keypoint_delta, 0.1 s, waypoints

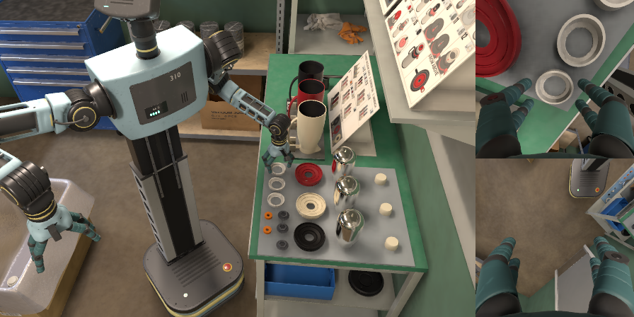R -425 789 493, 0 100 0, 81 0 58, 112, tips 19 -66 131, 19 66 131, -19 66 131, -19 -66 131. L 115 1240 1143, 0 100 0, -94 0 -34, 67, tips 18 42 131, 19 -42 131, -19 -42 131, -19 42 131. Base. Camera 1284, -3 72 69, 100 4 0

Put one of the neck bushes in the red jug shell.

R500500501500499499500499499 L500519500512500503488500495t500492500i500509500m500509500r500491500 B500500500
